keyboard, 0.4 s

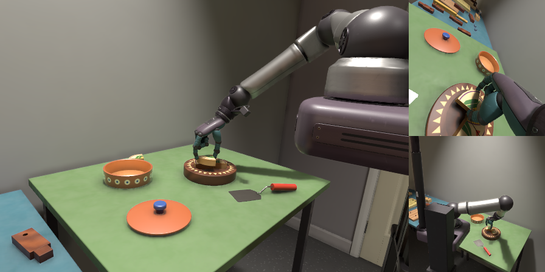R 23 273 840, -1 100 -1, -94 -1 -35, 33, tips 15 14 124, 15 78 125, 6 45 62, -10 43 56, -22 41 51. Base. Camera 354, 2 24 97, 100 -7 0

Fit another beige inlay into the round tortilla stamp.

> a1 f9 s1 k1 x15
